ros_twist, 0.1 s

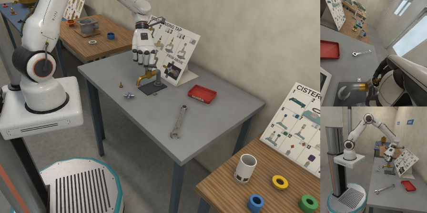R 540 142 973, -1 -2 -100, -17 -98 2, 16, tips 24 37 155, 25 88 156, 9 61 94, -14 58 83, -30 58 76. Base. Camera 223 -875 1570, 28 73 -62, 94 -33 4

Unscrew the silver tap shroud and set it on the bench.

twist: {linear: {x: 0.015, y: -0.009, z: -0.007}, angular: {x: -0.03, y: 0.01, z: 1.88}}
gripper: {position: 0.001}
thumb: {thumb_x: 0.000, thumb_y: 0.000, thumb_z: 0.000}
index: {index_x: 0.000, index_y: 0.000, index_z: 0.000}
middle: {middle_x: 0.000, middle_y: 0.000, middle_z: 0.000}
ring: {ring_x: 0.000, ring_y: 0.000, ring_z: 0.000}
little: {little_x: 0.000, little_y: 0.000, little_z: 0.000}
cmd_vel: {linear: {x: 0.000, y: 0.000}, angular: {z: 0.00}}
